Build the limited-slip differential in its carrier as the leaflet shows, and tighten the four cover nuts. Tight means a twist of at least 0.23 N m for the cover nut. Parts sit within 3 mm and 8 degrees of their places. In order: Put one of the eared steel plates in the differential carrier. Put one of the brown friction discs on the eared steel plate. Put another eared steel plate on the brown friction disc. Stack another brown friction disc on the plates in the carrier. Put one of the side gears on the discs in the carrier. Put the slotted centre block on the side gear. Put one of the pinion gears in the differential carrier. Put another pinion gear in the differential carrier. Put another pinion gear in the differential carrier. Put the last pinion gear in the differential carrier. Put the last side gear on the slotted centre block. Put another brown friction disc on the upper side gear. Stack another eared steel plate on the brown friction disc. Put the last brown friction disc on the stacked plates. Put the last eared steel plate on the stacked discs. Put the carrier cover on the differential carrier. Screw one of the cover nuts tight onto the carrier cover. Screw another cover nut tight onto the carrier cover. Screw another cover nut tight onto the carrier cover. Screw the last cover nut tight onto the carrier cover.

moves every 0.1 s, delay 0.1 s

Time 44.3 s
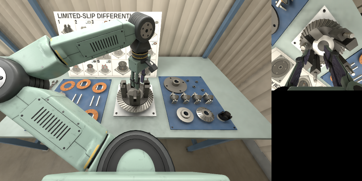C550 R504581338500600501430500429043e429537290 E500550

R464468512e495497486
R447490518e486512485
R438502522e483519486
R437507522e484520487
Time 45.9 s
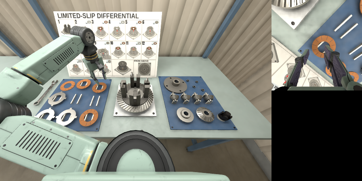C550 R445598359500600500429500430046e416551274 E500550

R500501500
R500507500
R500514499
R499518499
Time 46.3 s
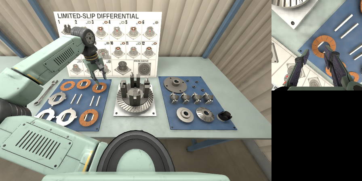C550 R445599359500600501429500430046e416552274 E500550

R499518499
R500515500
R500511500
R500507500
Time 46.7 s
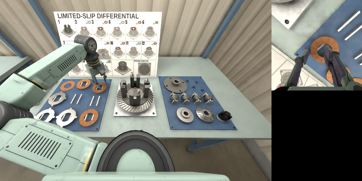C550 R444606358500600501429500430046e415555273 E500550

hold
hold
R500501500499500500486
hold
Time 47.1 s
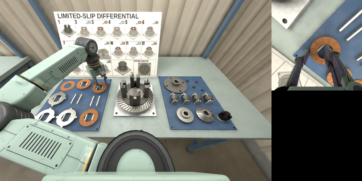C550 R444608358500600500429500430046e414556273 E500550

hold
hold
hold
hold
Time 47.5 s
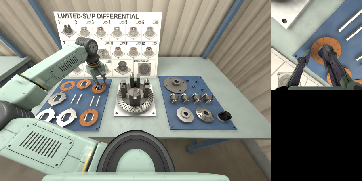C550 R444608358500600500429499430036e415556274 E500550

R501499500501500500494
R501496500
R500490500
R500483500
R500484500
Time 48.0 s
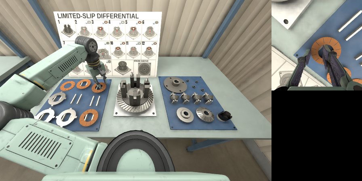C550 R444606358500600500429500430036e415555273 E500550

R500491501
hold
R500500500
hold
